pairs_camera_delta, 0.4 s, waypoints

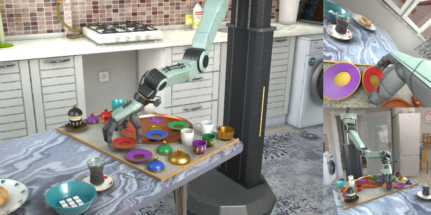R -142 127 1528, -1 95 33, -98 5 -19, 91, tips 19 1 149, 31 111 150, 8 111 150, -13 49 74. Base. Camera 671, 0 -94 -33

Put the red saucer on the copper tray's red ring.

position x=+0 y=-13 z=-4 rotation rx=+0.1 ry=+0.0 rz=-0.1 grip=-15 thumb thumb_x=+0 thumb_y=+10 thumb_z=+1 index index_x=-1 index_y=-6 index_z=+1 middle middle_x=+0 middle_y=-5 middle_z=+0 ring ring_x=+0 ring_y=+1 ring_z=-5 | base forward=+0 left=+0 turn_left=+0.0
